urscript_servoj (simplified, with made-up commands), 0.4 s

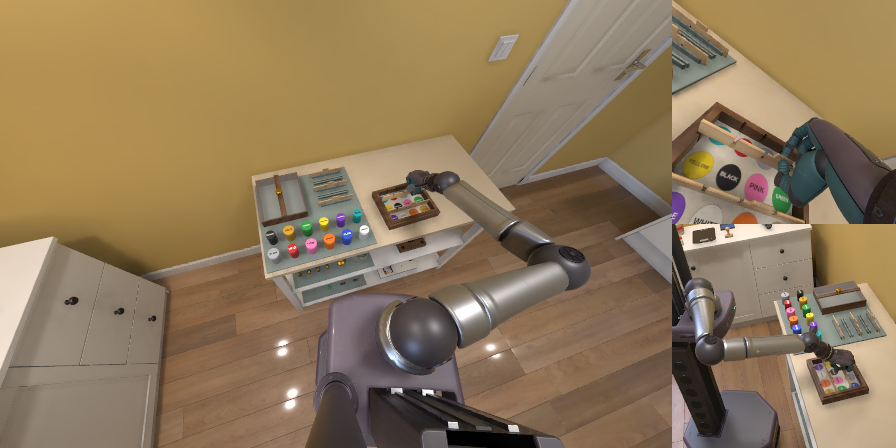R joints 66 92 76 90 -105 33 17, 642 -132 66, 12 2 -99, 96 26 12, 0, tips 18 38 107, 19 52 109, 7 45 63, -10 43 56, -22 41 51. Torso joints 742. Base. Camera 10 155 812, 51 2 -86, 4 -100 0
servoj([1.1545, 1.6095, 1.3269, 1.5688, -1.8248, 0.5764, 0.2896])
rq_move(255)
set_thumb([0.018, 0.038, 0.107])
set_index([0.019, 0.052, 0.109])
set_middle([0.007, 0.045, 0.063])
set_ring([-0.010, 0.043, 0.056])
set_little([-0.022, 0.041, 0.051])
set_torso([0.742])
set_base([0.000, 0.000, 0.0000])

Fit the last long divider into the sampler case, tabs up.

servoj([1.1535, 1.6214, 1.3186, 1.5580, -1.8192, 0.5652, 0.2811])
rq_move(254)
set_thumb([0.021, 0.060, 0.091])
set_index([0.024, 0.031, 0.090])
set_little([-0.021, 0.041, 0.051])
